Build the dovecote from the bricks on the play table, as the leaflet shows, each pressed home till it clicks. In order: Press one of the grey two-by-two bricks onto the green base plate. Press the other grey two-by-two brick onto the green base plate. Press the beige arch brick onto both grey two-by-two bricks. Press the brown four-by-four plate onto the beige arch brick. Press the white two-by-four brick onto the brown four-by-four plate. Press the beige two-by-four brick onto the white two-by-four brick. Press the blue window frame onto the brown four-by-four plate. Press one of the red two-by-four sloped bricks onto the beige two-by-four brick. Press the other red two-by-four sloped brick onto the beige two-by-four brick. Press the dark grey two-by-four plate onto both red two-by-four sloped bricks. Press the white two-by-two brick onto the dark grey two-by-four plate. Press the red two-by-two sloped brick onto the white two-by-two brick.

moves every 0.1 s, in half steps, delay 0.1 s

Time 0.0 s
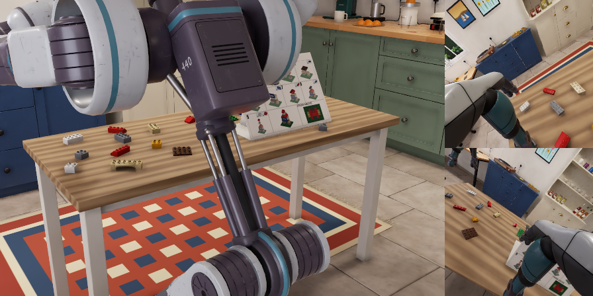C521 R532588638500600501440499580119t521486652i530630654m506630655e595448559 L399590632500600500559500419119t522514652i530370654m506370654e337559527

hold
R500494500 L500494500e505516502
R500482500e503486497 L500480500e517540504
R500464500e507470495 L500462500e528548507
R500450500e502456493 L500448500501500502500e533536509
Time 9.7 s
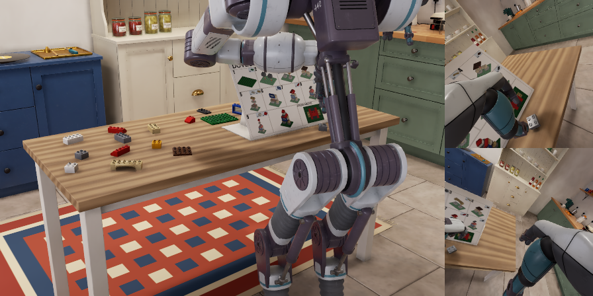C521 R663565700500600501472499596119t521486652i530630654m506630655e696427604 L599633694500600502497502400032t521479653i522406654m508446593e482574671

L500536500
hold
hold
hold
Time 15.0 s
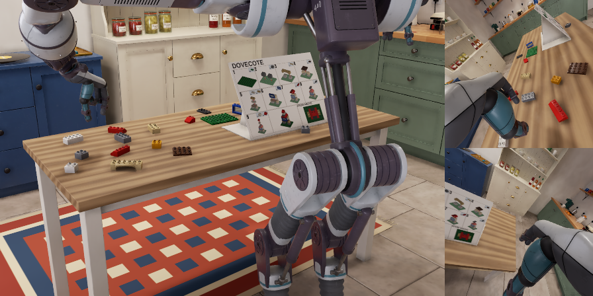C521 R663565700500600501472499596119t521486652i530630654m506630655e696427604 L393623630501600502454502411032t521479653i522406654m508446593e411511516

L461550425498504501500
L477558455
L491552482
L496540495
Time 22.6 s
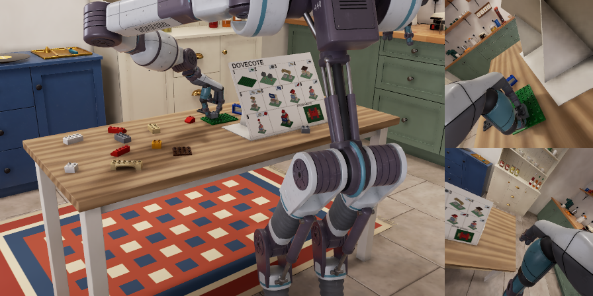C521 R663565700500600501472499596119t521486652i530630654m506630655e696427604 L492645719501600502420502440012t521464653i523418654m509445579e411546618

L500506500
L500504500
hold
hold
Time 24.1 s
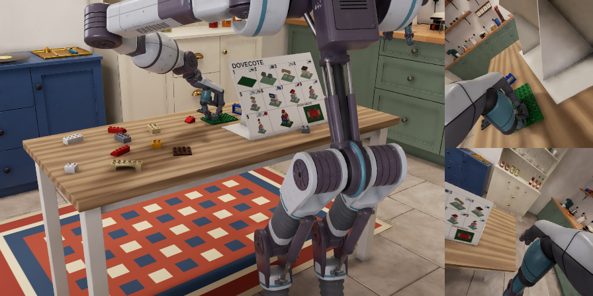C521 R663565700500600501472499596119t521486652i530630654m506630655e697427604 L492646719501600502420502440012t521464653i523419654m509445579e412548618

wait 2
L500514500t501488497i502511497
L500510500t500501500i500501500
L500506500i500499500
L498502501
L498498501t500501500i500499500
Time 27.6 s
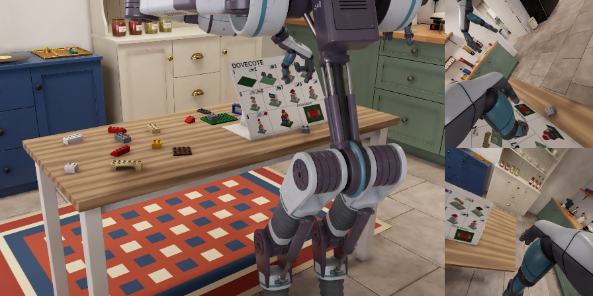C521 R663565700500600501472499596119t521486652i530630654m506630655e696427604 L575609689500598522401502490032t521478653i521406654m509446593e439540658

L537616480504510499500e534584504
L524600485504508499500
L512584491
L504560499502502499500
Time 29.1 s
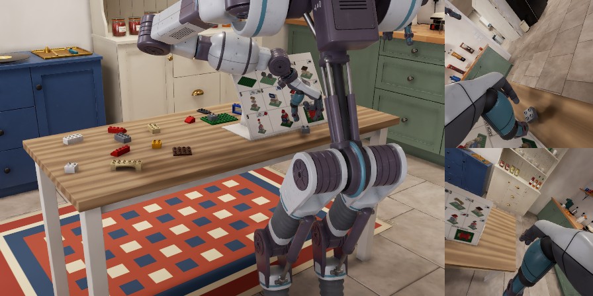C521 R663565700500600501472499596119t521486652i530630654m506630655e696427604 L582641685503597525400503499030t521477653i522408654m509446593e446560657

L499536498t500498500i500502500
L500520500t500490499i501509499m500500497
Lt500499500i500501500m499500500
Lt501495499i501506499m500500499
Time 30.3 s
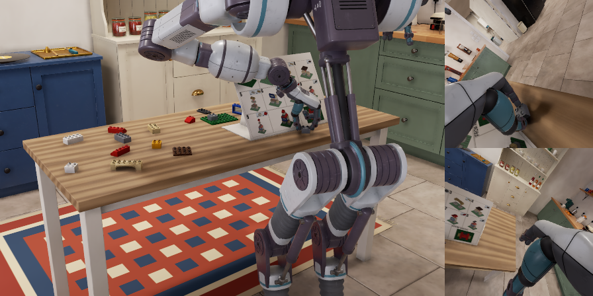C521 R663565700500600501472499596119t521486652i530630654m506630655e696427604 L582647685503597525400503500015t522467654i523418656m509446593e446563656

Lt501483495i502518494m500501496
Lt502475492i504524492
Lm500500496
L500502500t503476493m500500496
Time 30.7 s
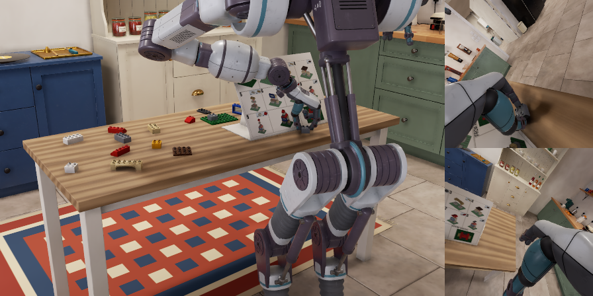C521 R663565700500600501472499596119t521486652i530630654m506630655e696427604 L582647685503597525400503500012t521466653i523420655m509446589e446563656

Li504524492m500500496
L500500500m500500496
L500486500e498486505
L500466500m500500496e495474508
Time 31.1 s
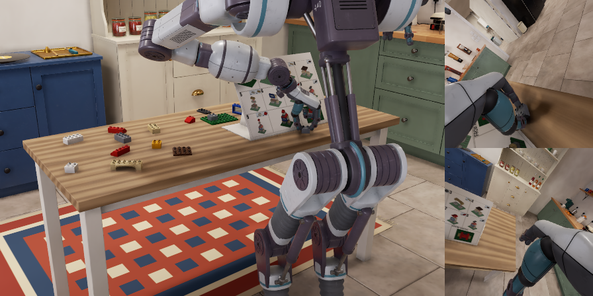C521 R663565700500600501472499596119t521486652i530630654m506630655e696427604 L582647685503597525400503500012t521465653i524420655m509446584e446563656

L500434506500502500500e494452517
L500406513500504500500m500499497e493424526
L497380527500510500500e493392533
L493370537500514500500e493372533
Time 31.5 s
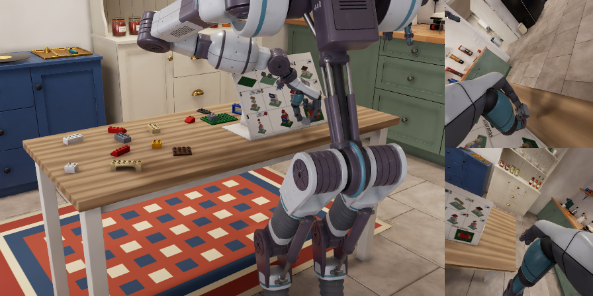C521 R663565700500600501472499596119t521486652i530630654m506630655e696427604 L582633687504597525400503502012t521465653i524420655m509445580e445549661

L485370544500516500500m500499498e492364524
L477372547498518501500e487372511
L466372547498520501500e481392494
L457376546497520499500e471420481
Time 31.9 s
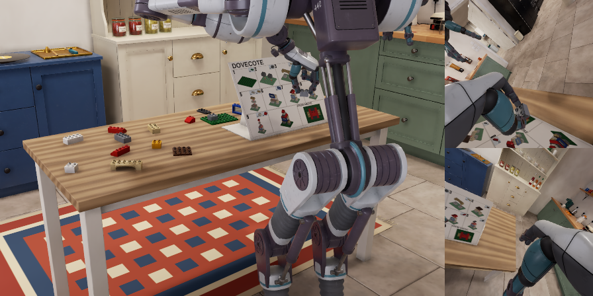C521 R663565700500600501472499596119t521486652i530630654m506630655e696427604 L577604696506597524401503515013t521465653i524420655m509444578e442524663

L445380546499520498500e465448470
L433388549500522500500e461470465
L421396551500524500500e463484465
L410406551498526501500e463492465
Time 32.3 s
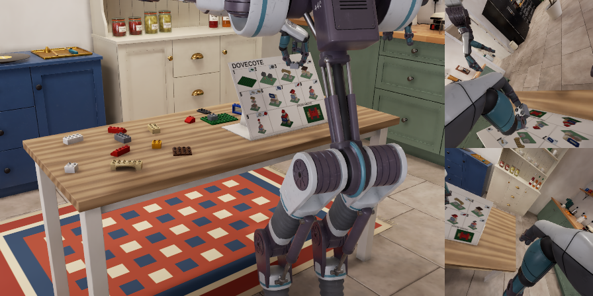C521 R663565700500600501472499596119t521486652i530630654m506630655e697427604 L567583704510597524404503528013t521465653i524420655m509444578e434516656

L399422551498526501500e466498466
L387438551498528501500e472502470
L377462548498530501500e475510473
L370488547498532501500e478516476
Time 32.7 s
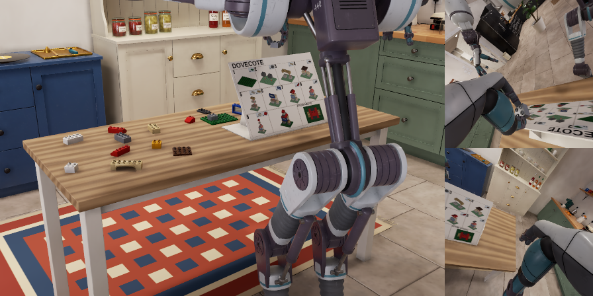C521 R663565700500600501472499596119t521486652i530630654m506630655e696427604 L546568714515597521411503545013t521465653i524420655m509444578e427517649

L373522543499530503500e485524482
L381554541499530503500e491532488
L394582536499528503500e495540493
L411604529499526503500e502548499
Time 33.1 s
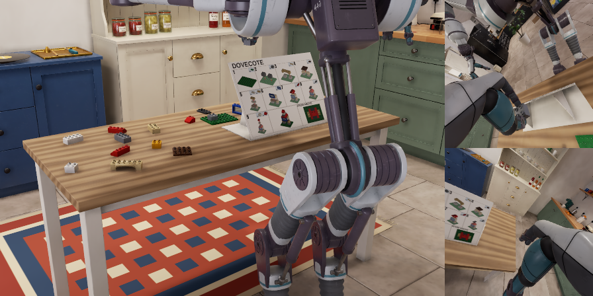C521 R663565700500600501472499596119t521486652i530630654m506630655e697427604 L522573722519597517423504563013t521465653i524420655m509444578e425523646

L427620521501522502500e505552502
L444630517501520502500t504476493e514556510
L458636514500518504500e520558514
L472638511501518504500e523556515
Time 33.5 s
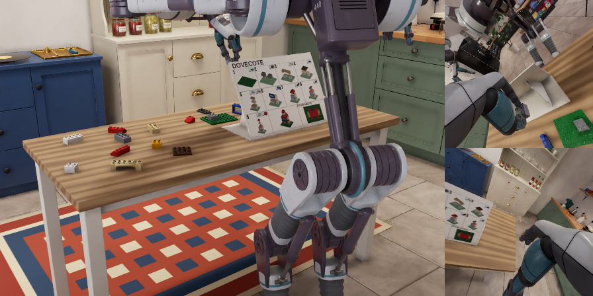C521 R662565700500600501472499596119t521486652i530630654m506630655e696427604 L509597726522597514433504574013t522465653i524420655m509444578e427534647

L481638507501514504500e525556516
L489632506501512502500e527556515
L495614504501508502500e529552515
L498596501e522544509
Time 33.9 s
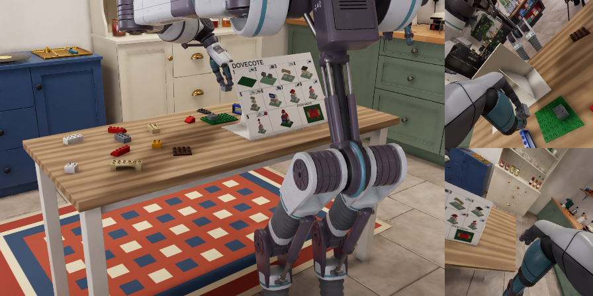C521 R663565700500600501472499596119t521486652i530630654m506630655e696427604 L505623728522597512441504581013t522466653i524420655m509444578e433546651

L500572500501502502500e517532504
L501552497e512524504
L500530500e507516502
L500512500e502504499
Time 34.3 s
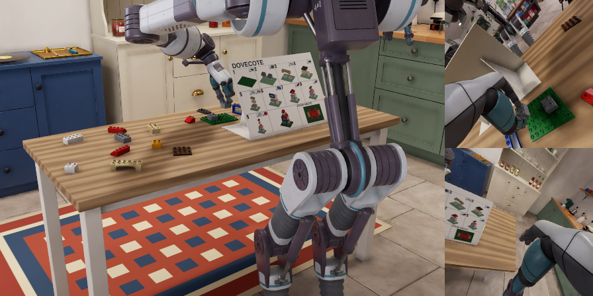C521 R663565700500600501472499596119t521486652i530630654m506630655e696427604 L505637727522597511442504581013t522466653i524420655m509444578e435551652

hold
L500500500
hold
hold
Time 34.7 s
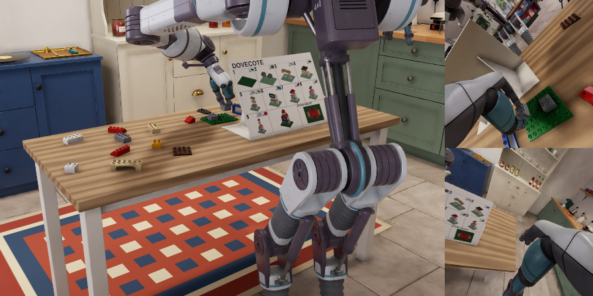C521 R663565700500600501472499596119t521486652i530630654m506630655e697427604 L505638728522597512442503581013t522466653i524420655m509444578e436551652

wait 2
L499510503502498499500
L497522503502496499500
L497532503
L499530503
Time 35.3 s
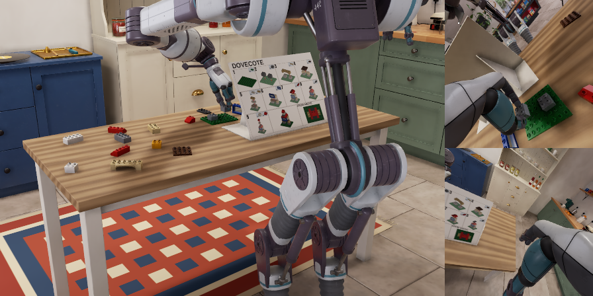C521 R663565700500600501472499596119t521486652i530630654m506630655e697427604 L505641728522597513441503580013t522466653i524420655m509444578e436553651

L500522500
L500512500
L500506500
L500504500
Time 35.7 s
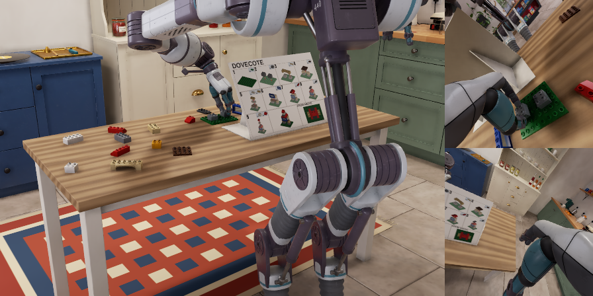C521 R663565700500600501472499596119t521486652i530630654m506630655e697427604 L505645728522597513441503580013t522466653i524420655m509444578e437555651

hold
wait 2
L499502498
L499502496
hold
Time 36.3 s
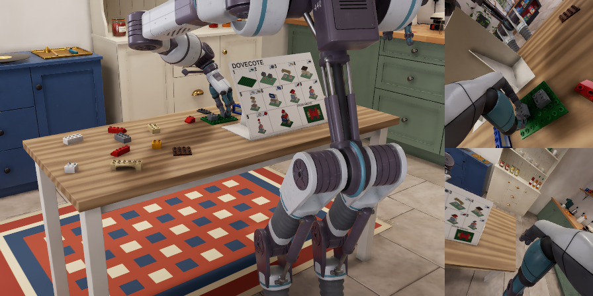C521 R663565700500600501472499596119t521486652i530630654m506630655e697427604 L505645728522597513441503580013t522466653i524420655m509444578e437555651

L499504498
L500506500
L501510502
L501512502501500502500
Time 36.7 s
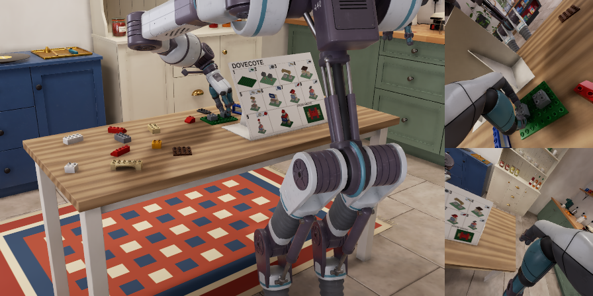C521 R663565700500600501472499596119t521486652i530630654m506630655e697427604 L505645728522597513441503580013t522465653i524420655m509444578e437555651

L501516502
L500516500e501500504
L500518500
hold
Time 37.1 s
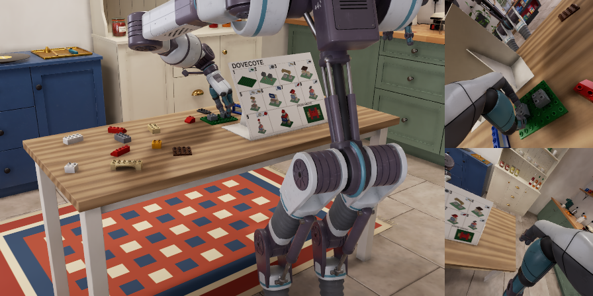C521 R663565700500600501472499596119t521486652i530630654m506630655e696427604 L505646728521597513441502580013t522465653i524420655m509444578e437555651

Lt502476493
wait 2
L501512502t501488497i502512497
L501506502t501500500i500501500
L501504502t500501500i500499500
L501500502
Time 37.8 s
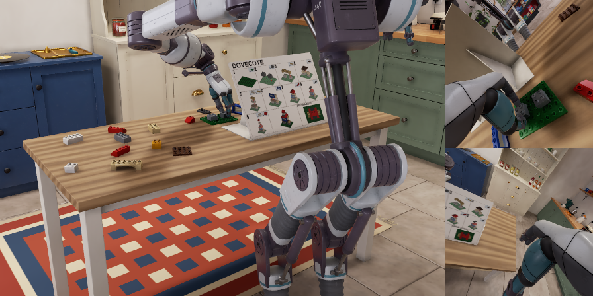C521 R663565700500600501472499596119t521486652i530630654m506630655e696427604 L505646728521597513440502580016t521467653i523418655m509444578e437555651

L501498502t500501500
L501494502i500499500
L500476500t500504500i499495500m500500501
L499452498t500509500i498490500m500501506
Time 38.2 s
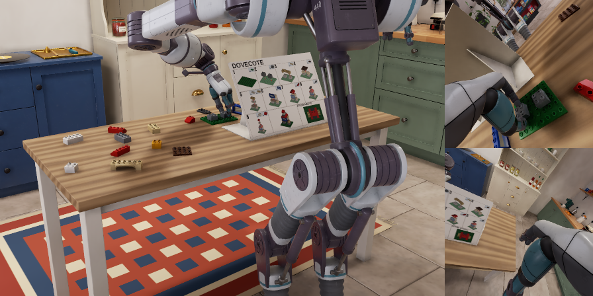C521 R663565700500600501472499596119t521486652i530630654m506630655e696427604 L505645728521597513441502580018t521469653i523416655m509444578e436554651

L497422493t500510500i498490500m500501507e475458490
L490406478500502500500t500506500m500500507e466450483
L468426444498508501500m500500507e448454458
L446466407495512504500m500500507e437470436
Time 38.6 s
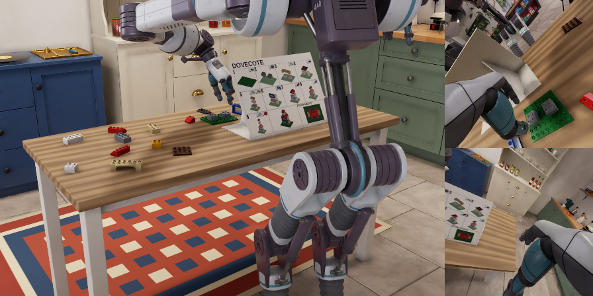C521 R663565700500600501472499596119t521486652i530630654m506630655e696427604 L502629723521597513442501582032t521478653i521406655m509445587e429546647

L432496387495514504500e432480421
L430500383495514504500e437482417
L432502380495516504500m500500501e442484415
L432500382494516507500e446482413
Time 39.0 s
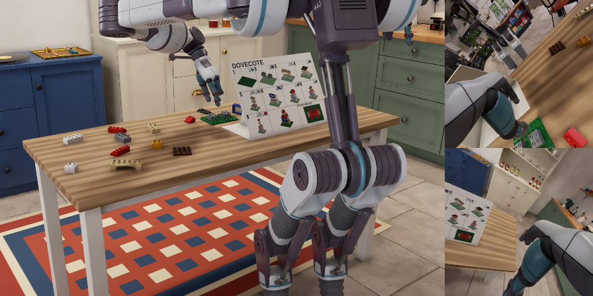C521 R662565700500600501472499596119t521486652i530630654m506630655e697427604 L488628700518598509450501587032t521478653i521406655m509445592e416541630

L432502382494516507500e450482412
L432502382494516507500e453482409
L432502380496516506500e458480405
L432504380496514506500e463482403
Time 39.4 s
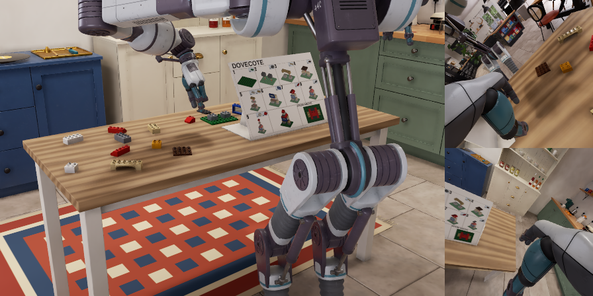C521 R663565700500600501472499596119t521486652i530630654m506630655e696427604 L475628676515599506460501592032t521478653i521406655m509445592e406538611

L432502380494514507500e467480401
L433504380494516507500e471480400
L432502382496516506500
L432502382496514508500
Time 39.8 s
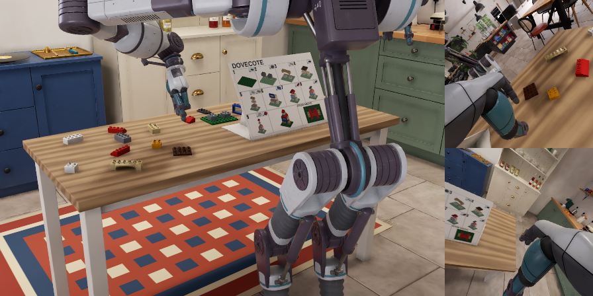C521 R663565700500600501472499596119t521486652i530630654m506630655e696427604 L462628653512599503469501595032t521478653i521406655m509445592e400533590

L432502380496514508500
L432502380496516508500
L432500380496516508500
L432500380496516508500
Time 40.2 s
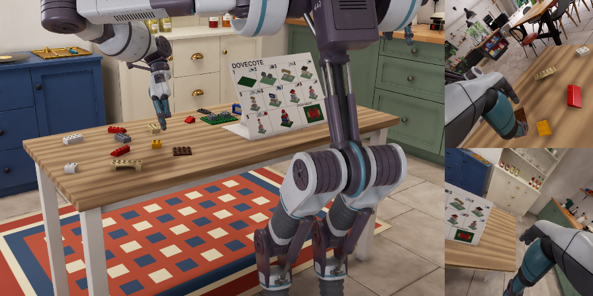C521 R663565700500600501472499596119t521486652i530630654m506630655e696427604 L446628626506600500480501598032t521478653i521406655m509445592e398529566

L432502380496514508500
L434502382496514508500
L436502387496514508500
L442508396498514507500
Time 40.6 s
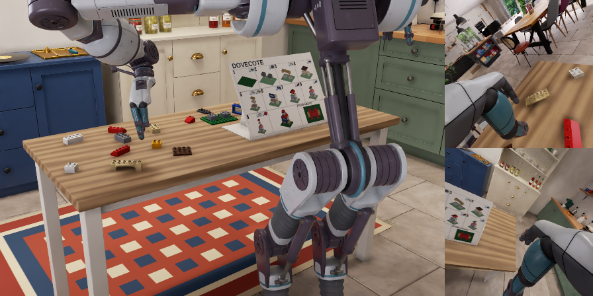C521 R663565700500600501472499596119t521486652i530630654m506630655e696427604 L433628603502600499490501599032t521478653i521406655m509445592e401523542

L456526423498510505500
L471544451497506503500
L486548480
L493538494
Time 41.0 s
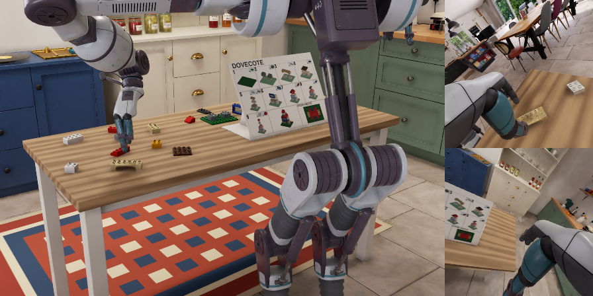C521 R663565700500600501472499596119t521486652i530630654m506630655e696427604 L428635594500600498493502600032t521478653i521406655m509445592e403520535

L500520500
hold
hold
L500500500
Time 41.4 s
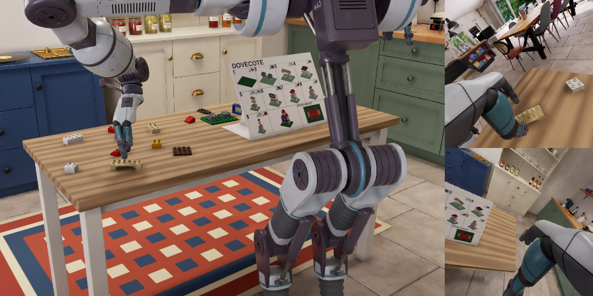C521 R663565700500600501472499596119t521486652i530630654m506630655e696427604 L428638594500600498493502600032t521478653i521406655m509445592e403521537

hold
hold
hold
hold
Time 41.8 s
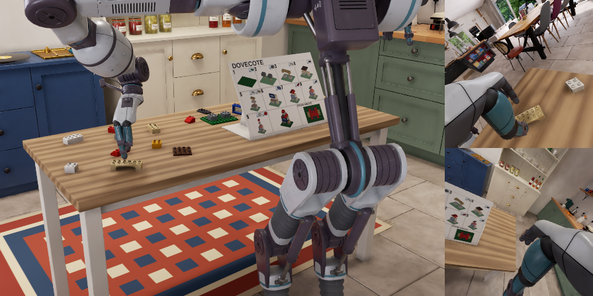C521 R663565700500600501472499596119t521486652i530630654m506630655e696427604 L428638594500600498493502600032t521478653i521406655m509445592e403521537

hold
L501522502500502500500t500497500i500504500
L501542502500504500500t500498500
L501550502500504500500t501490499i502511499m500500498
L500540500t500498500i500502500m500500501
